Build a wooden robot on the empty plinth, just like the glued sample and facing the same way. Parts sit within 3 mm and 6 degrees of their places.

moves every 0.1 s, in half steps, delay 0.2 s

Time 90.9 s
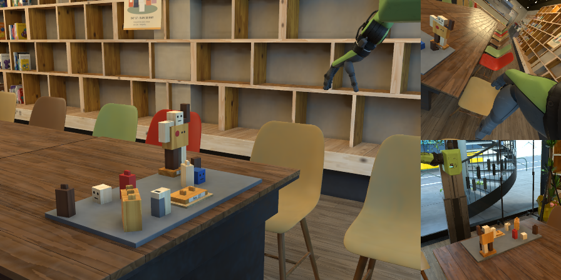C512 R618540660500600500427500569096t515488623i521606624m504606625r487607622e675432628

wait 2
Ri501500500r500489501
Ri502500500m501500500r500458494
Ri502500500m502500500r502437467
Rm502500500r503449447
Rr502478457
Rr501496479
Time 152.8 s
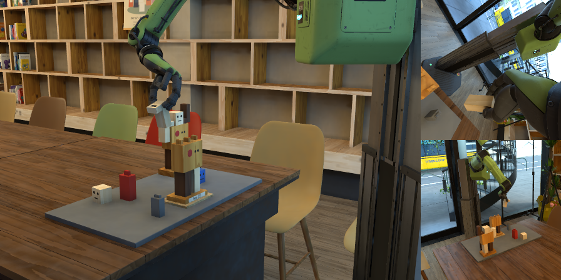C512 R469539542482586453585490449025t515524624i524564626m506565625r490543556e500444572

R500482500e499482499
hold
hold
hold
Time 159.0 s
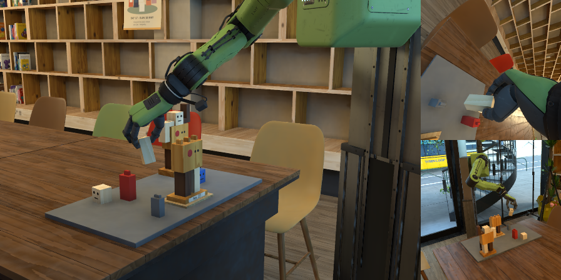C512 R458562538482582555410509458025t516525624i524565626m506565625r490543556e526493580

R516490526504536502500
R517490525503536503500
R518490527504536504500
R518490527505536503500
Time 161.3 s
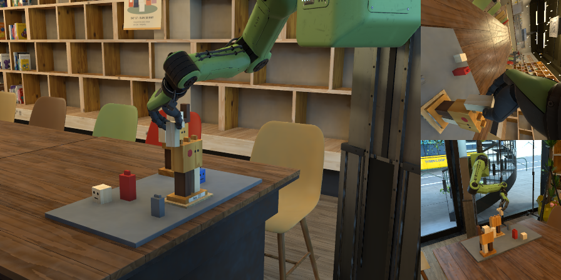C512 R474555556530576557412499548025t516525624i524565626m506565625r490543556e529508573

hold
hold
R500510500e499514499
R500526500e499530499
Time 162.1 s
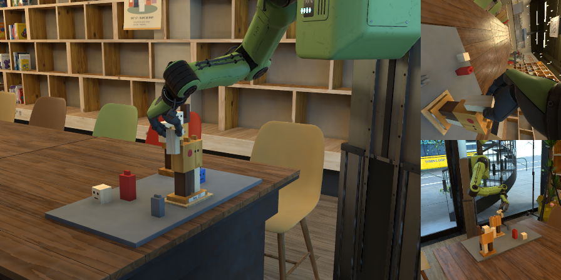C512 R474563556530576557412499548025t515525625i524564626m507566625r490543556e529515573

hold
Rt503515496
hold
hold
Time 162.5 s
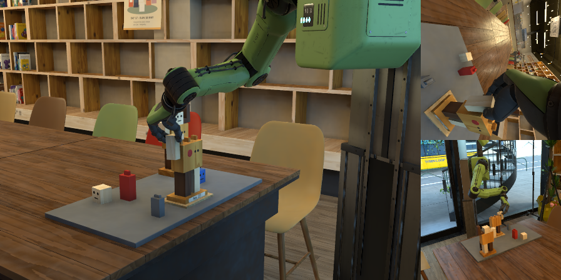C512 R474565556530576557412499548025t514525625i524564626m507566625r490543556e529517572

R501498499
R501484499e500484500
R500466500e500468500
R500454500e499458501
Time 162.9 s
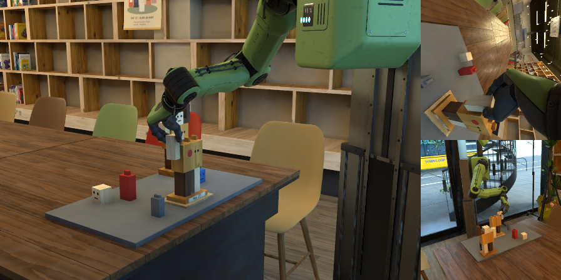C512 R474564556530576557412499548025t515525624i524565626m507565625r490543556e529517572

R501452501e499456501
R501456501e500456500
R500468500e503462500
R500484500e503478497
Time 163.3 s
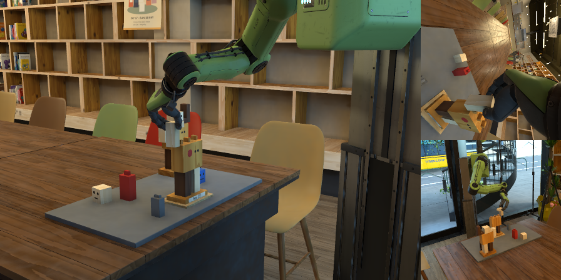C512 R474554556530576557412499548025t515525624i524565626m507565625r490543556e528509572

hold
hold
hold
hold
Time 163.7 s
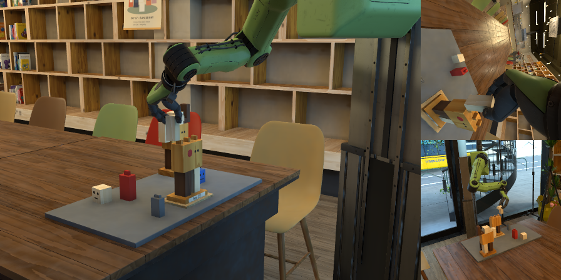C512 R474551556530576557412499548025t515525624i524565626m507565625r490543556e529504572

B500500501
B500500510
B500500526
B500500540
R497500497 B500500542
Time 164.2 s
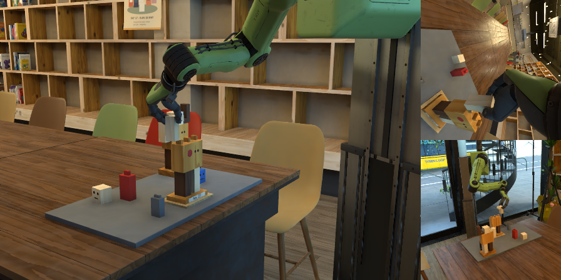C512 R472551554529577558411499546025t515525624i524565626m507565625r490543556e525504571

B500500532
B500500514
R503500503
hold
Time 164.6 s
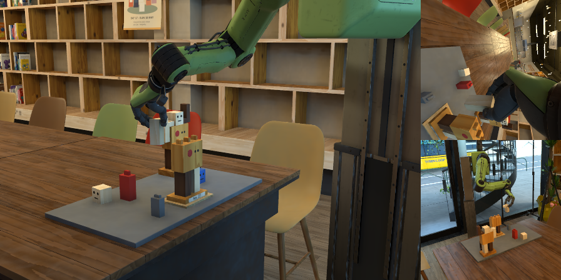C512 R463551542523576560407499536025t516525624i524565626m507565625r490543556e516504565

hold
hold
R500502500
R499512511501498501500
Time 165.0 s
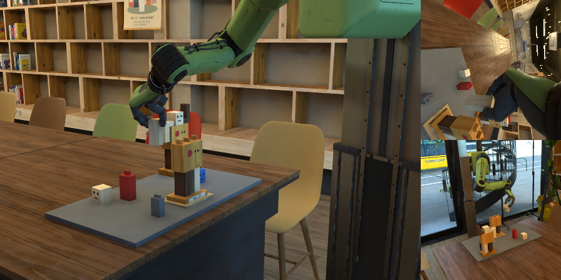C512 R464551542523576560407499536025t515525624i524565626m507565625r490543556e516504566

R500520524
R511522539505502503500
R523520549508508503500
R530516546510512502500
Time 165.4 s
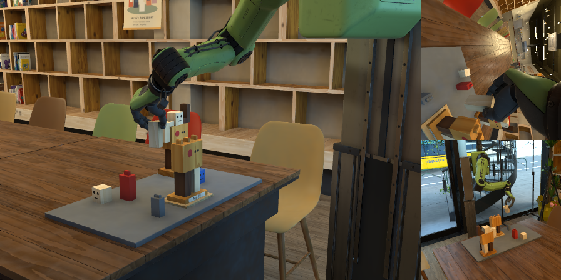C512 R464554546522576561407498536025t516525624i524565626m507565625r490543556e517500569

R534510534510516499500
R529508520506516497500
R521510508503514497500
R515506502501512499500
